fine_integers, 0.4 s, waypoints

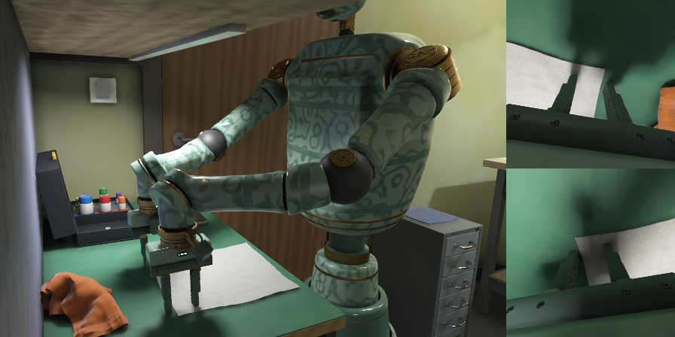R 518 -85 13, -4 1 -100, -100 7 4, 38. L 534 121 13, -4 0 -100, 100 -8 -4, 40. Base. Camera 764 761 404, -50 -85 -19, -86 50 3
51849,-8502,1321,21247,-22766,-520,3841,53392,12125,1315,-22900,-21105,454,3998,0,0,0

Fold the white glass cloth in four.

51587,-8465,1057,21230,-22746,-558,3069,53246,12143,1051,-22918,-21115,393,3081,-3,7,2
